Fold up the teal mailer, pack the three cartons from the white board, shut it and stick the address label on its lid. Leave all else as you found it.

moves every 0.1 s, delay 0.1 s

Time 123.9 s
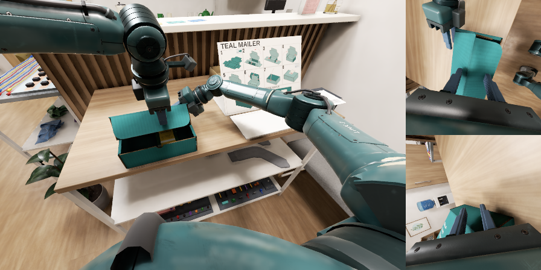C544 R466592371416554490552584517030e565556323 L470566334489594532529534411050e413504276 E482544

L496522507501499500500
L498522505
L500522500e500507504
L501522497e501505503
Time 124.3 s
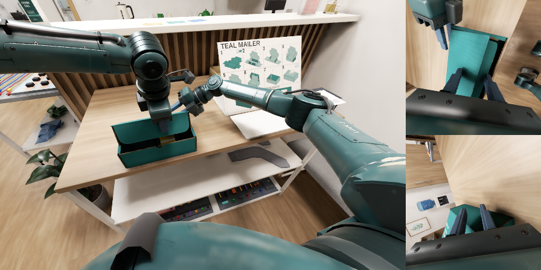C544 R466592371416554490552584517030e565556324 L469574336489594532530534411050e413508279 E482544

R500501499 L501523495500500500500e501506503
L501523495
L500515498
hold
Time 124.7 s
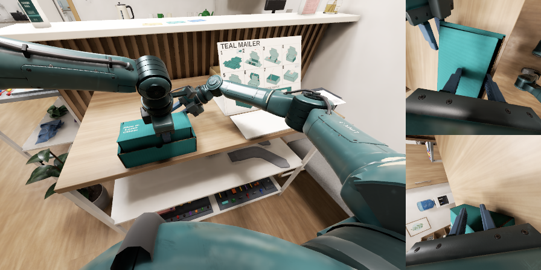C544 R466592371416554490552584517030e565556323 L470583334489594533530535411052e414511280 E482544

hold
L503500491499500500529
L506498482
L507502480499501499500
